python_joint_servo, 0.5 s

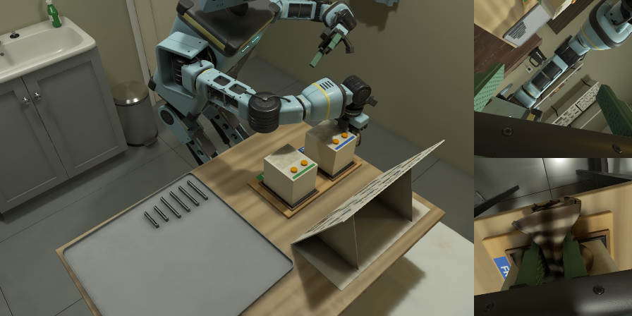R joints 115 17 -87 72 -94 91 -15, 598 -88 68, -1 0 -100, 94 -35 -1, 19. L joints 87 59 -51 124 -46 45 -107, 417 90 255, -4 -98 -20, 55 -19 81, 110. Torso joints 367. Base. Camera 840 -1193 1029, -38 61 -69, 87 50 -4
right.servo_j([2.016, 0.303, -1.511, 1.260, -1.644, 1.583, -0.256])
right.gripper.move(0.019)
left.servo_j([1.522, 1.036, -0.888, 2.158, -0.799, 0.782, -1.861])
left.gripper.move(0.110)
torso.move(0.367)
base.move(0.000, 0.000, 0.000)

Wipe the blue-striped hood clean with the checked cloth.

right.servo_j([2.028, 0.293, -1.516, 1.215, -1.641, 1.580, -0.289])
right.gripper.move(0.011)
left.servo_j([1.523, 1.037, -0.887, 2.159, -0.799, 0.781, -1.861])
